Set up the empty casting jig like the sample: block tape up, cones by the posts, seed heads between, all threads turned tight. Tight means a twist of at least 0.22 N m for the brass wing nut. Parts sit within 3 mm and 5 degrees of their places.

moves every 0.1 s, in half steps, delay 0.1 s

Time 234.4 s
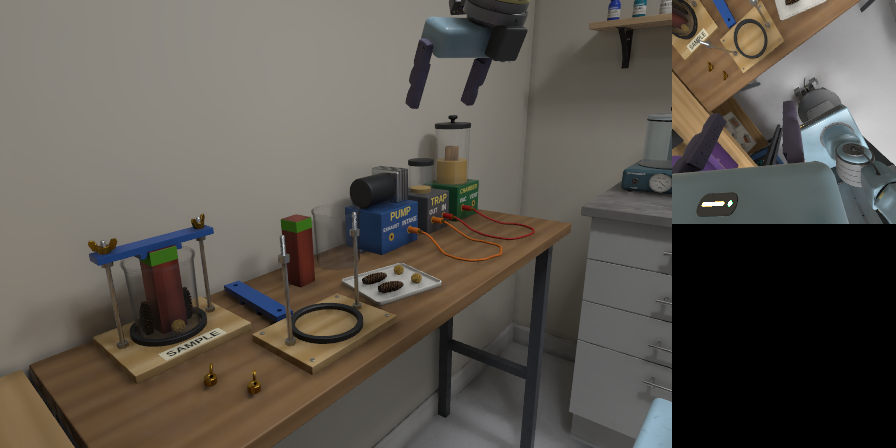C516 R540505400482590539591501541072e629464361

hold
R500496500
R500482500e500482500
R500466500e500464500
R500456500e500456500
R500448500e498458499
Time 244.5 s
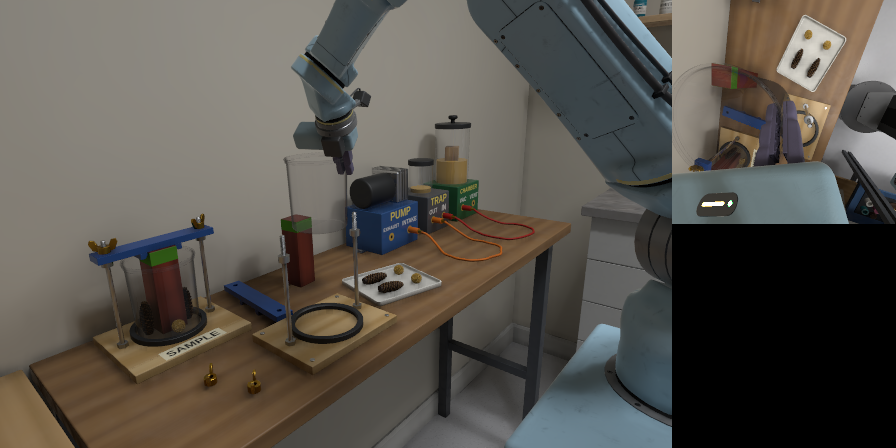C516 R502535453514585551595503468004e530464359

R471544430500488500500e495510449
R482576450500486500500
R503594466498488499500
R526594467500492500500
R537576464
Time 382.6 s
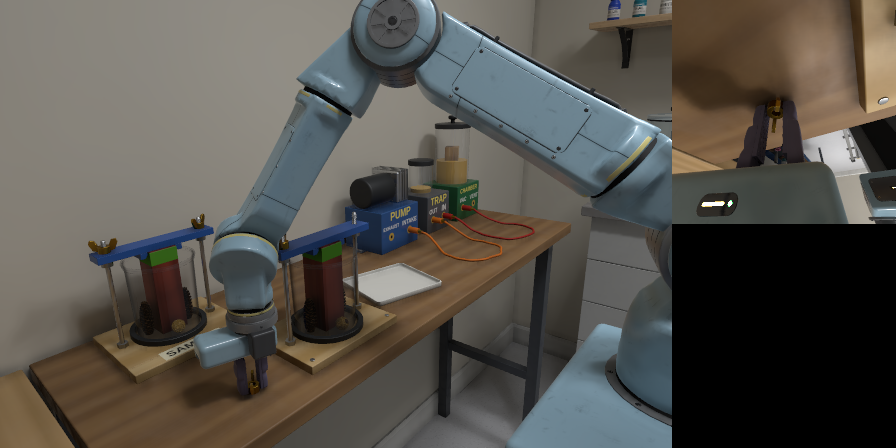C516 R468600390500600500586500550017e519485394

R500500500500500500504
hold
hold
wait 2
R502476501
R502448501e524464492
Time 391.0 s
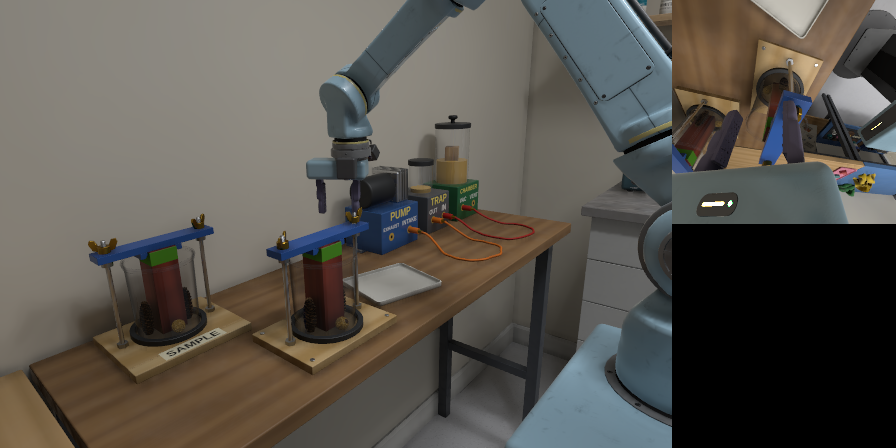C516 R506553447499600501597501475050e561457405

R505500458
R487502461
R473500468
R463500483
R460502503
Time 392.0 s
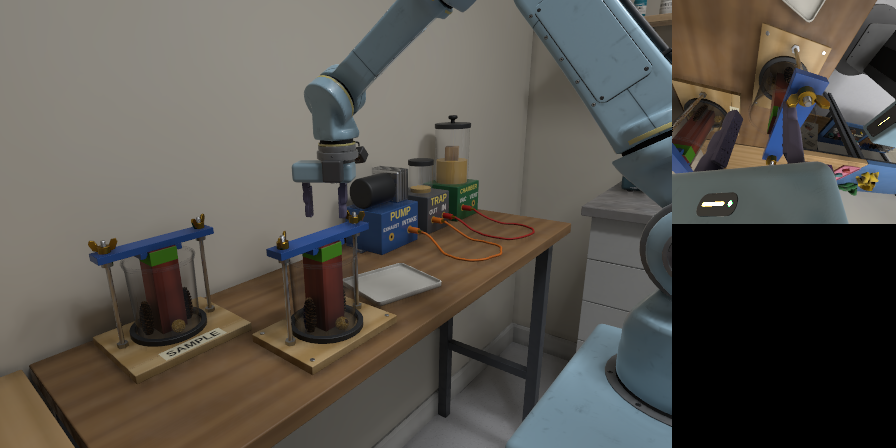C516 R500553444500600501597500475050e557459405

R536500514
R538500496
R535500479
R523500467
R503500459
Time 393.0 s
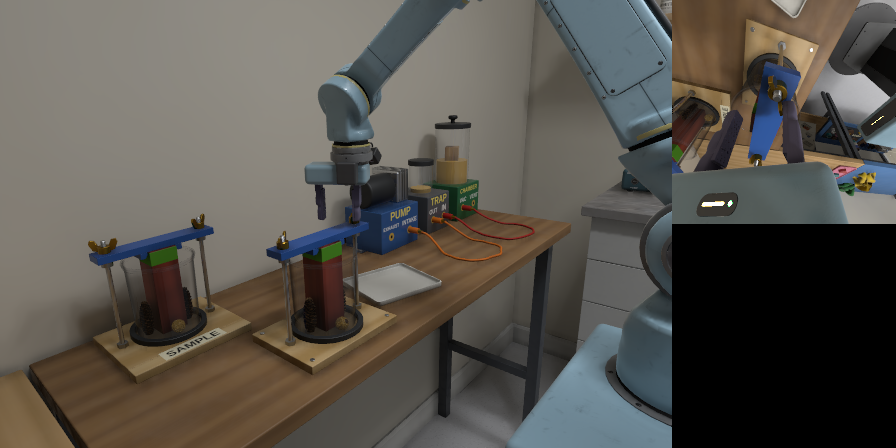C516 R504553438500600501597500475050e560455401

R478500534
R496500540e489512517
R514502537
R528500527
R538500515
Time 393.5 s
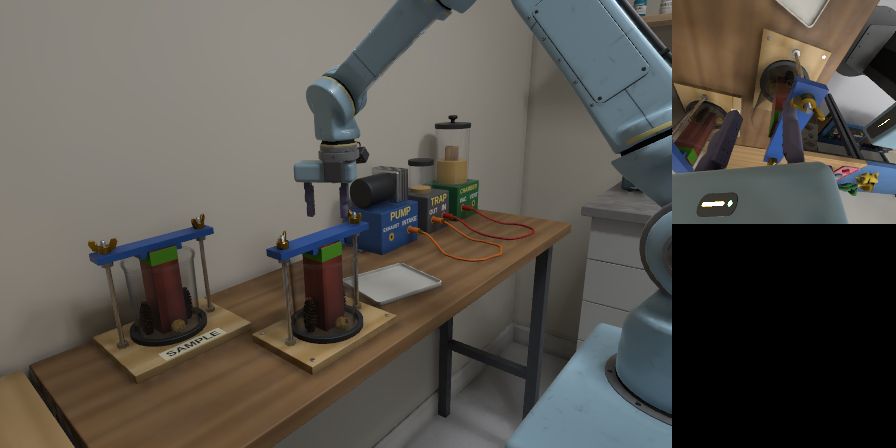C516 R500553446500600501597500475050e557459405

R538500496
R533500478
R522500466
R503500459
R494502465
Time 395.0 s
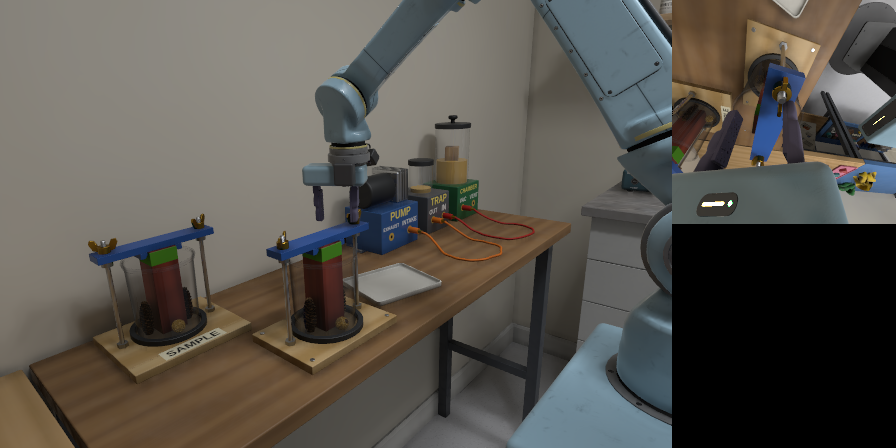C516 R504554439501600500597499474050e559456401

hold
hold
R480498509502518504500
R479498510502538504500
R479500510504546505500
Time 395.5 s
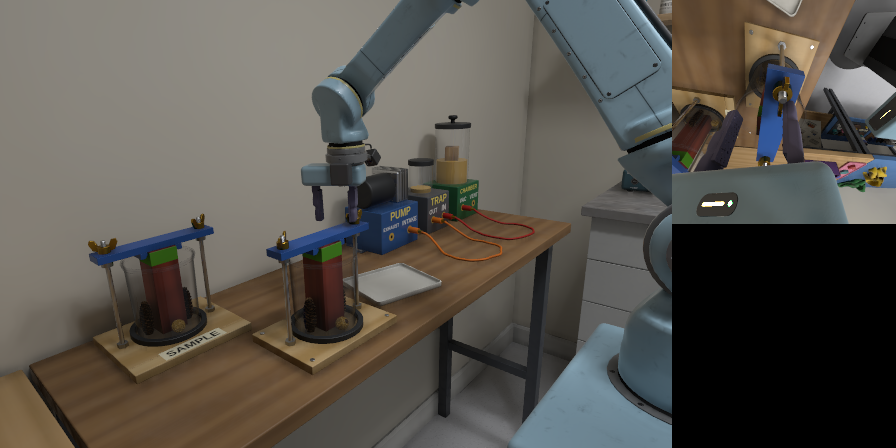C516 R504554439502600499595498467050e558456402

R481500511504548505500
R481500511504548505500
R482498513504546505500
R482498513504534505500
R484498511504520505500
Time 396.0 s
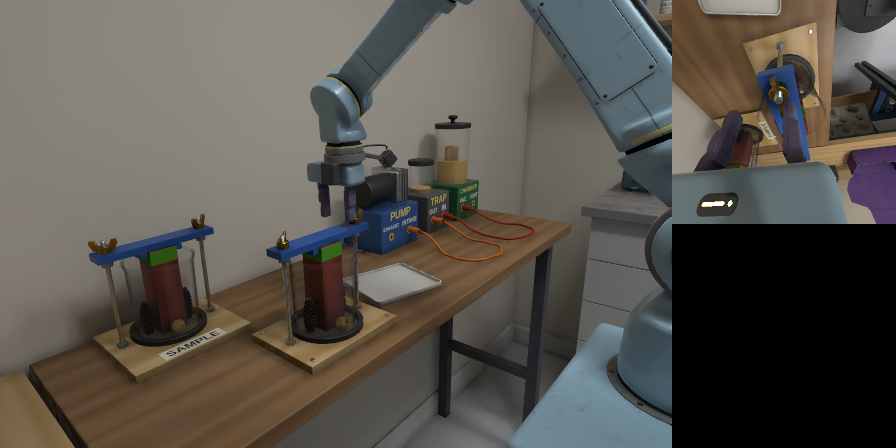C516 R503554440502600499568498427050e555457400

hold
R485498509502502504500
hold
hold
R496488502
R506474494
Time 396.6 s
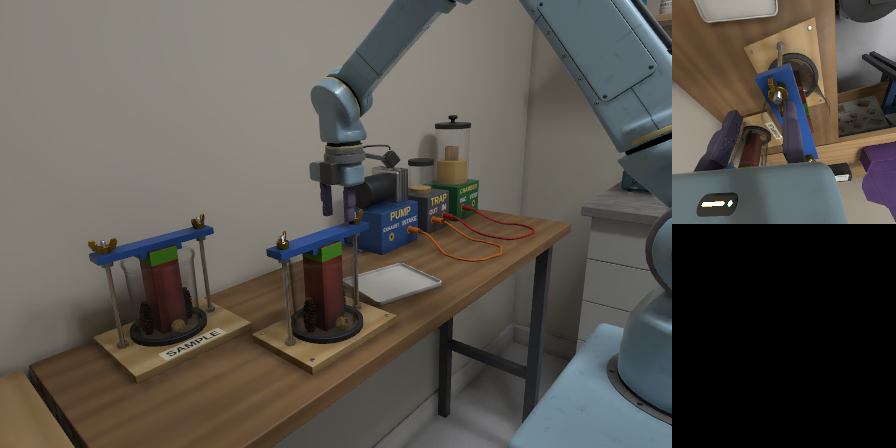C516 R503554440501600499563498423050e555457399

R518448487
R528430478502500501522
R543428463
R555436452
R555448455
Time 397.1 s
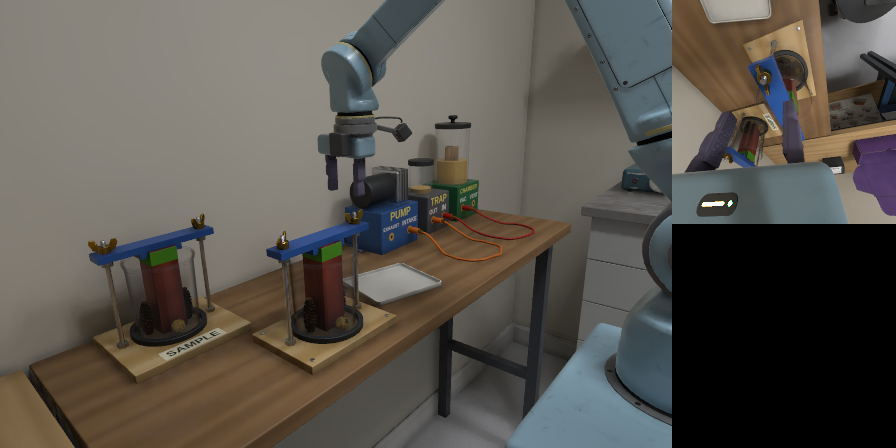C516 R508540435500600501564501423063e565449390

R542460465
R526476478
R515486488
hold
hold
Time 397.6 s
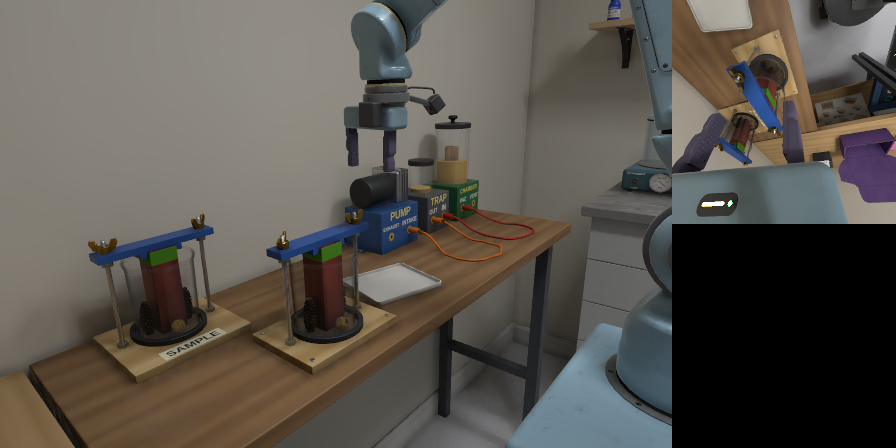C516 R519530426500600501564501423072e576443380

R500500500
hold
hold
hold
hold
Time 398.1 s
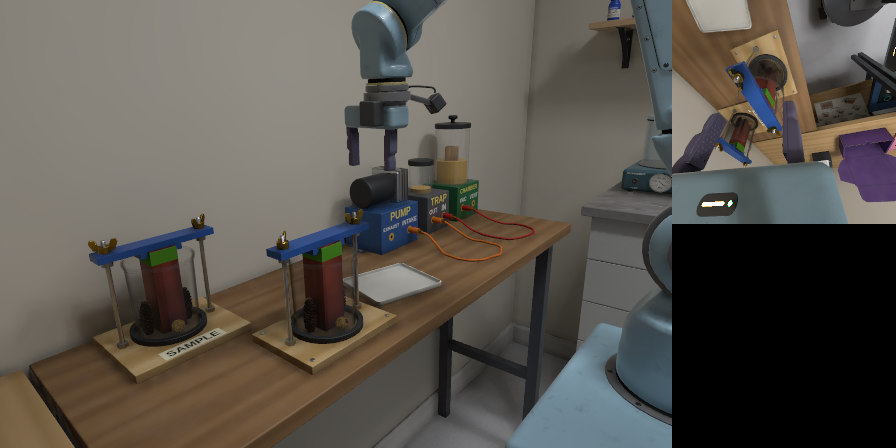C516 R519530426500600501564501423072e576443380

hold
hold
hold
hold
hold
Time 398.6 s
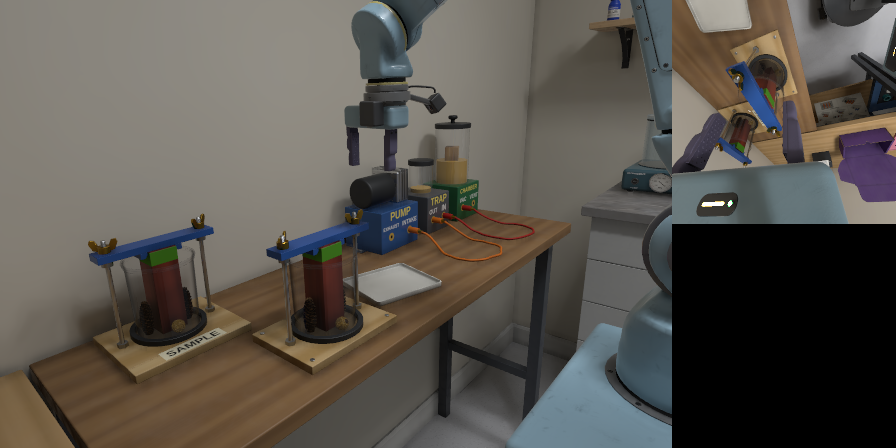C516 R519530426500600501564501423072e576443380

done
